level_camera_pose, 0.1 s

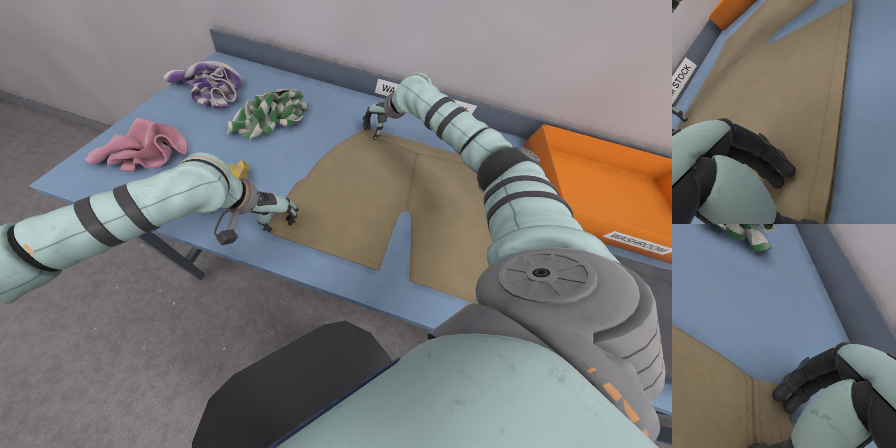R 161 461 627, 0 100 0, -46 0 89, 37, tips 13 14 104, 18 64 105, 4 63 105. L -86 462 264, 0 100 0, -88 0 -47, 38, tips 12 -14 105, 18 -64 105, 3 -65 105. Base. Head -29 49. Camera 1276, 9 86 51, 99 -10 0
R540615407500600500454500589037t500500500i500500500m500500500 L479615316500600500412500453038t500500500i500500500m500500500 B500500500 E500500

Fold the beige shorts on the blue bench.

R540616407500600500454500589029t500503500i500497500m500495500 L478616316500600500412500453029t500495500i500505500m500504500
